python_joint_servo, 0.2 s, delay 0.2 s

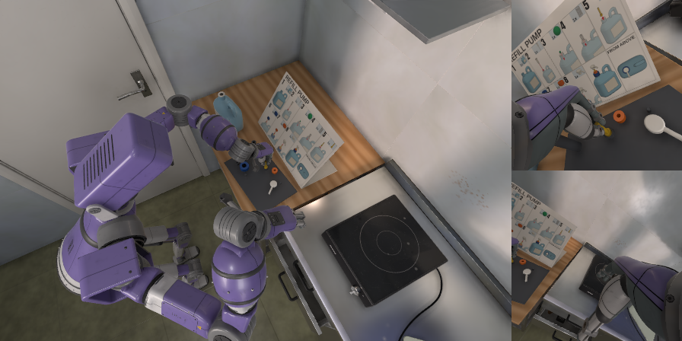R joints 114 51 -35 112 -109 115 -137, 490 -248 1157, 0 0 -100, 100 0 0, 96, tips 15 -12 123, 21 106 124, 4 106 125, -13 107 122. L joints 112 31 -91 95 44 -81 87, 608 101 862, 0 0 -100, -95 -31 0, 0, tips 15 -38 125, 25 -53 127, 6 -53 126, -10 -40 66. Torso joints 371. Base. Camera 385 -422 1870, 15 44 -88, 92 -40 -5
right.servo_j([1.994, 0.891, -0.607, 1.951, -1.903, 2.015, -2.383])
right.gripper.move(0.096)
right.move_thumb(0.015, -0.012, 0.123)
right.move_index(0.021, 0.106, 0.124)
right.move_middle(0.004, 0.106, 0.125)
right.move_ring(-0.013, 0.107, 0.122)
left.servo_j([1.949, 0.544, -1.596, 1.665, 0.773, -1.420, 1.523])
left.gripper.move(0.000)
left.move_thumb(0.015, -0.038, 0.125)
left.move_index(0.025, -0.053, 0.127)
left.move_middle(0.006, -0.053, 0.126)
left.move_ring(-0.010, -0.040, 0.066)
torso.move(0.371)
base.move(0.000, 0.000, 0.000)

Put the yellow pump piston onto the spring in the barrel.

left.servo_j([1.968, 0.548, -1.580, 1.676, 0.794, -1.442, 1.511])
left.move_thumb(0.016, -0.047, 0.122)
left.move_index(0.023, -0.048, 0.124)
left.move_middle(0.006, -0.049, 0.124)
left.move_ring(-0.010, -0.040, 0.062)
